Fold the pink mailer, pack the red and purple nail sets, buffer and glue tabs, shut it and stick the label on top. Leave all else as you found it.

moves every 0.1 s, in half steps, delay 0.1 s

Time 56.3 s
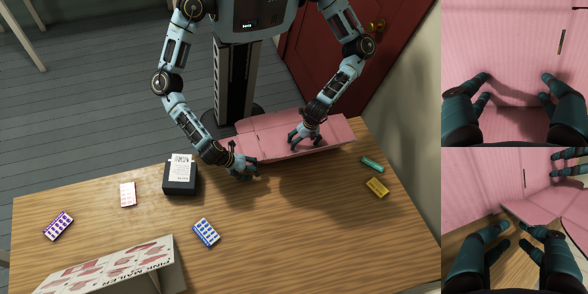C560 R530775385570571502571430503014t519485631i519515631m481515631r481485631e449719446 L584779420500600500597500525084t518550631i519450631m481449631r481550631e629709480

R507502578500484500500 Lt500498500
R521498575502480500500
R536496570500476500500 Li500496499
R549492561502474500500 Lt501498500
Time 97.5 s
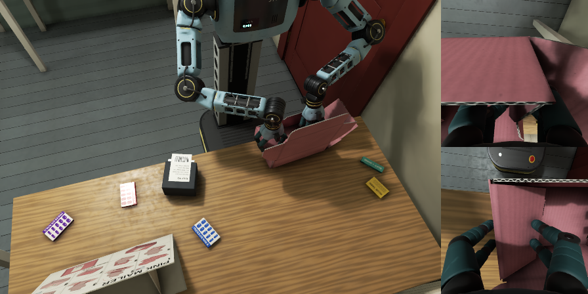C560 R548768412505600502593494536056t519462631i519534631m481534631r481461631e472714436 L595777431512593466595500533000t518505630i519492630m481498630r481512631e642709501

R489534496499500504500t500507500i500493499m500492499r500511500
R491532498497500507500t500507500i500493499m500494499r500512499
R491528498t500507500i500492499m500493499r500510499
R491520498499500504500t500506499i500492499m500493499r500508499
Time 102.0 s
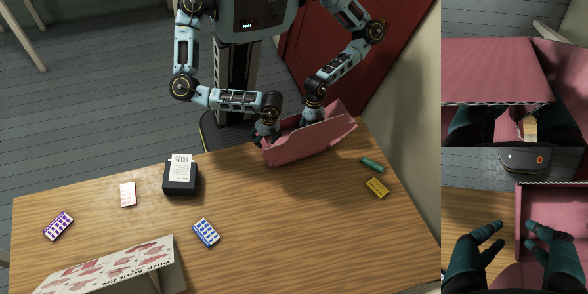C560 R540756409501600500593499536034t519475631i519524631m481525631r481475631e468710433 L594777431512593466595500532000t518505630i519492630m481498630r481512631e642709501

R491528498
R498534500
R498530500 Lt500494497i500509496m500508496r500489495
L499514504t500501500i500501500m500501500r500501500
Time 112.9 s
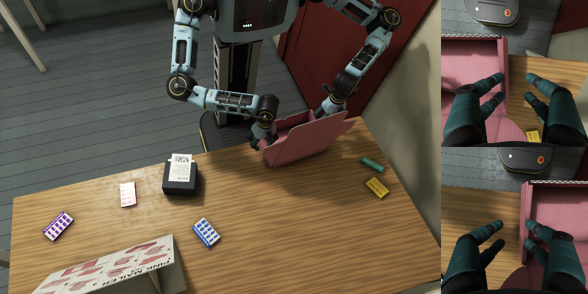C560 R538760408502600501593498536035t519475631i519525631m481525631r481475631e465710434 L605759433500600500594501535033t519525631i519475631m481476631r481525631e648692495

L498520500
Li500498501m500498501
Li500497502m500497501
Ri500502501 Lm500496502
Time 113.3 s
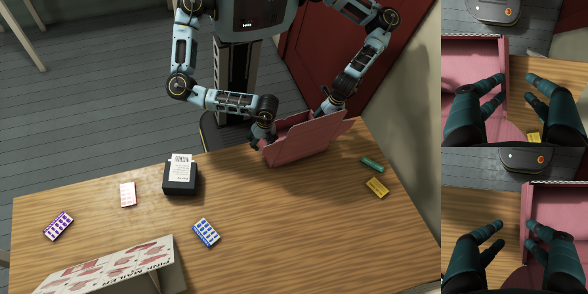C560 R538760408502600501593498536035t519475631i519526631m481525631r481475631e465710434 L604760433499600499594502535031t519525631i519477630m481478630r481525631e648693495

Li500496502
Lm500495502
Li500495503
R494512499i500501501 Lm500494502
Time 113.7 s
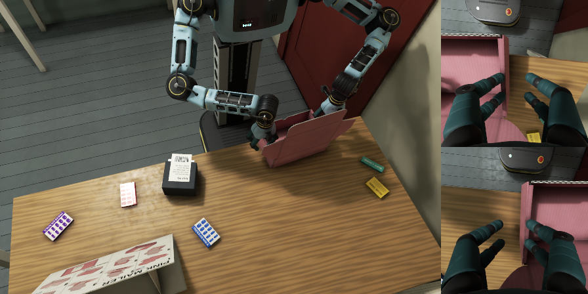C560 R538760408502600501593498536035t519475631i519526631m481525631r481475631e465710434 L604760433498600499594502535031t519525631i519477630m481477630r481525631e648693495

R483500498 Li500495503m500494503
R470488494499502504500t500494500i500508501m500505500r500494500
R459476491t500482500i500521500m500519500r500482500 Li500495502
R461468492498504502500t500471500i500535497m500532498r500470500 L501508504502500498500i500498501m500498501r500499500
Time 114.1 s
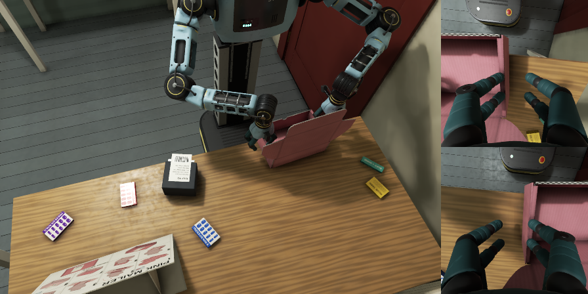C560 R535759408501600500593499535044t519472631i519532632m481531632r481473631e464710434 L604760433498600499594502535032t519525631i519476631m481476631r481525631e648693495

R493472506t500473500i500530497m500530498r500472500 L503472505499496506500t500495499i500507499m500506499r500493498
R527480521498502500500i500516498m500518499 L508432508496490517500t500494499i500509498m500509498r500491498e521466528
R555486535496500499500i500503500 L514404507494478536500t500493498i500511497m500511497r500490497
R563486541 L520400506491468551500t500502501i500497501m500498501r500502501
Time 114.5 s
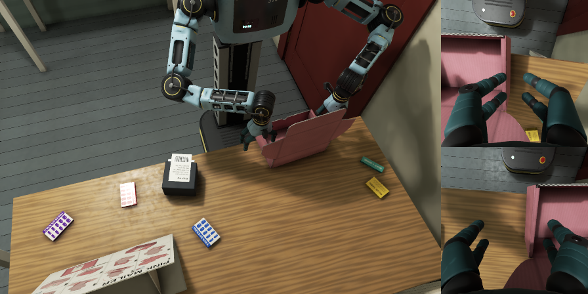C560 R535755408501600500594499534102t519443631i519561630m481559631r481444632e462709433 L605754433492600498592508538022t519520630i519481630m481481630r481519630e650691498

R565488543493500497500i500498501m500499501 L521406501491460561500
R566490538m500499500 L522412497492456563500i500493502m500493502
R566490536495500497500i500499500 L524420488498454564500
R564492537495500497500 L525428484506454564500
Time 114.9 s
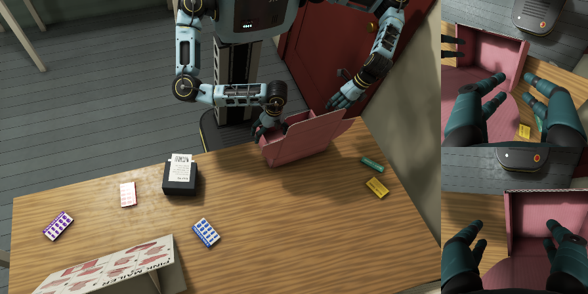C560 R547753415501600496594500534101t519442631i519559631m481558631r481443631e470710433 L608738433461591487573539557029t519523631i519478631m481478631r481522631e655684511

R561500535493500495500 L526436478515454564500
R559514534491500496500 L527438475521454565500r500501500
R556528530488500494500 L527440473523456565500
R553540527487500495500 L527442473523456565500
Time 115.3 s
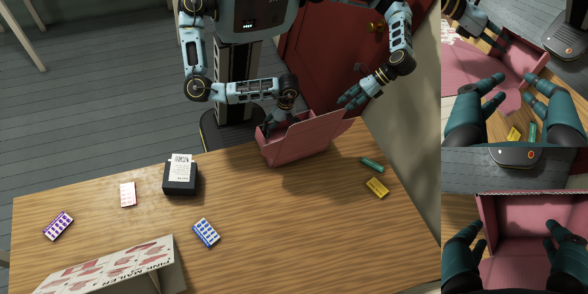C560 R558753421503600492594500534100t519442631i519558631m481558631r481443631e480711434 L612726429434573480536554576029t519523631i519477631m481477631r481523631e656682516

R542550521487500495500 L521448473526458562500
R530558516488498494500 L516456472530460561500
R517566511490498494500 L507468468538466559500
R508572506493500495500 L500478465544470560500
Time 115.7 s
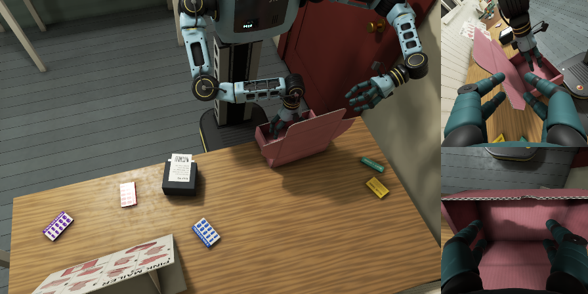C560 R565762424505599485594500534100t519442631i519558631m481558631r481443631e486714436 L616718424418549472498546589029t519523631i519477631m481477631r481523631e655683516

R503572503493500495500 L494484462548474559500e490524457
R501570504 L490486463548476557500t500499500i500501500m500501500e488528464
R498558502 L475488463542478550500t500494498i500510497m500510497r500491498e487536468
R498544502498500498500 L457492463534482542500t500495500i500505500m500505500r500496500e484544473
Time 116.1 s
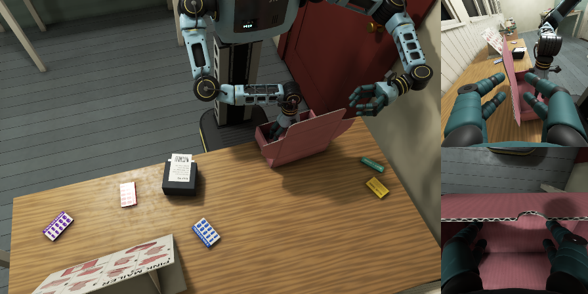C560 R566774424507598482594500534100t519442631i519558631m481558631r481443631e486717440 L615714417409527470473514595029t519523631i519478631m481478631r481523631e654687510

R497526503 L445494467522488526500t500495500i500505500m500505500r500496500e483542479
L443496476t500497501i500502501m500502501r500497501e484536483
R496508501 L445498482t500499500i500501500m500501500r500499500e485534487
Rt500501500 L449500483496498499500t500490496i500516494m500516494r500484494e486532491
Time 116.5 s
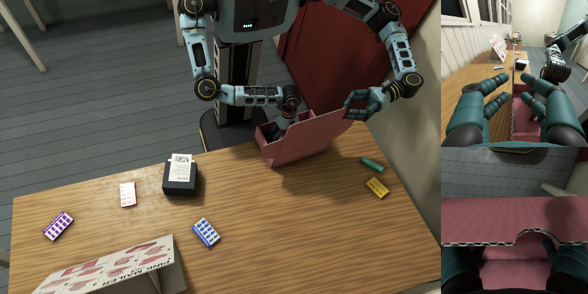C560 R567778425507598481594500534101t518441631i519558631m481558631r481443631e486718441 L607713412407518467466497594017t519517631i519484631m481484631r481517631e651694506

L464498488474500492500t500499500i500501500m500501500r500498500e491522498
L481498496449500483500t500493498i500510497m500510497r500490497e497516513
L490500508431500477500t500504502i500494503m500494503r500505503e500514529
L492502518424500472500i500495502m500495502r500505502e497524540
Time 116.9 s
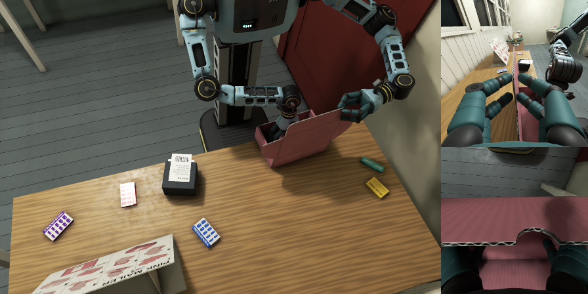C560 R567778425507598481594500534101t518441631i519558631m481558631r481443631e487718441 L601713410409517463466516593005t519511630i519490629m481491629r481511629e650698506

L489504523422500471500i500494502r500505502
L489506523422500471500
Rt501502501 L487510525422500472500i500499500e489532541
L487514525422500472500r500499500e481540541
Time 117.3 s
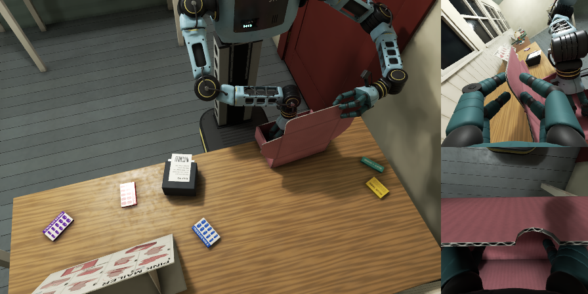C560 R567778425507598481594500534101t518441631i519558631m481558631r481443631e486718441 L600714414411514456472561574018t519515631i519481632m481486631r481518632e649701513

L487518525422500472500i500503499r500497500
L488522521422500471500i500506499r500495499
L488526519422500471500i500509498r500494499
Rt501503501 L489528517422500471500i500512497r500493498
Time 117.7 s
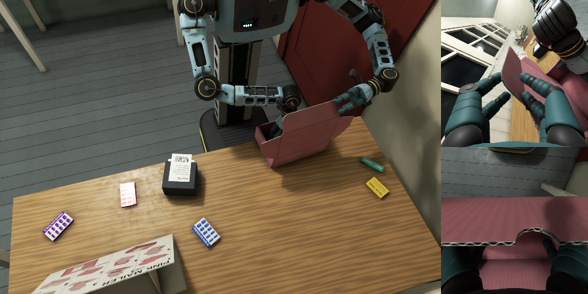C560 R567778425507598481594500534101t519441631i519558631m481558631r481443631e487718441 L599716418413506451485591539023t519515631i519476633m481485631r481520632e646708520

L490530512422500471500i500514497r500493498
L492532510422500471500i500516496r500493498e461550507
L493534506424500470500i500518495r500493498
L496534501424500470500i500518495r500493498
